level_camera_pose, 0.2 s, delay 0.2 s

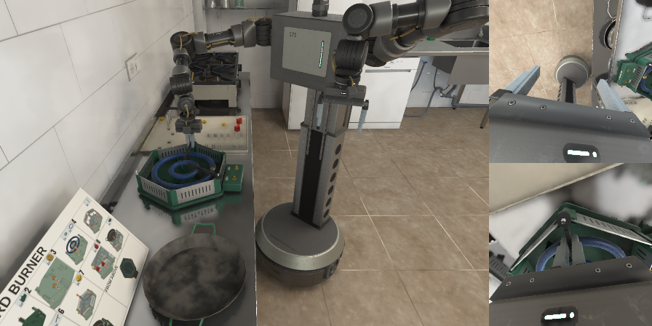R -255 689 1219, 0 100 -1, 100 0 -8, 7. L 285 406 837, 0 100 0, -94 0 35, 110. Base. Camera 790, -1 54 84, 100 1 0
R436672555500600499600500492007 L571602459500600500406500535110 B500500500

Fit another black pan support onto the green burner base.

R436672555500600499600500492024
